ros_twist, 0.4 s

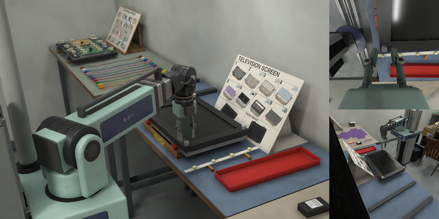R 506 233 915, 0 0 -100, 100 1 0, 36. Base. Camera -118 -1017 1632, 37 84 -40, 90 -43 -6

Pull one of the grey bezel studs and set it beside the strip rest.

twist: {linear: {x: 0.000, y: 0.000, z: -0.032}, angular: {x: 0.00, y: 0.00, z: 0.00}}
gripper: {position: 0.036}
cmd_vel: {linear: {x: 0.000, y: 0.000}, angular: {z: 0.000}}
